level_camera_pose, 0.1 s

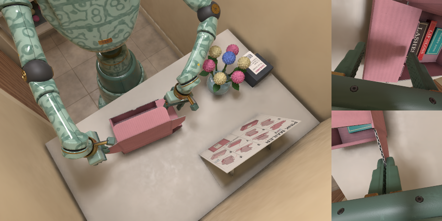R -242 950 197, 21 97 12, 42 3 -91, 2. L 14 1044 400, -30 93 -22, -86 -37 -36, 68. Base. Camera 1148, -1 94 35, 100 1 0
R440738299521597512542503409002 L503761350470593478414463464068 B500500500

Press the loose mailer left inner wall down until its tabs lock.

R439738299521597512542503409000 L505769350465591478416459464068
